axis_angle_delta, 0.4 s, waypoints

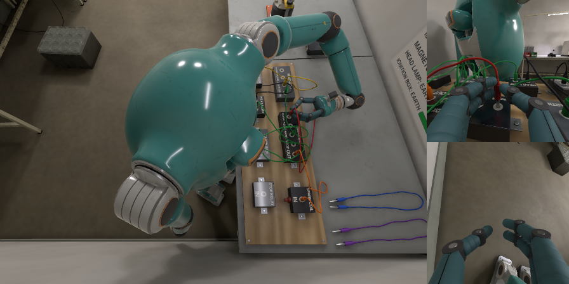R -128 -315 360, -67 8 -74, -38 82 43, 17, tips 0 -18 145, 12 16 146, -12 16 146. L 236 288 871, -76 -65 1, -65 76 -7, 4, tips 0 11 145, 12 -9 146, -12 -12 146. Base. Camera 193 -199 1580, -22 29 -93, 86 50 -5

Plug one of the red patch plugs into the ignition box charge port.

right position: 0.0 0.0 0.0; rotation: -0.99 -0.08 -0.08 0.1; gripper: 1.7; thumb: 0.0 0.0 0.0; index: 0.0 0.0 0.1; middle: 0.0 0.0 0.1
left position: -0.1 -0.1 -0.6; rotation: 0.51 -0.86 0.02 1.4; gripper: 0.0; thumb: 0.0 -0.6 -0.2; index: 0.0 0.5 -0.2; middle: 0.0 0.5 -0.2
base: 0.0 0.0 0.0
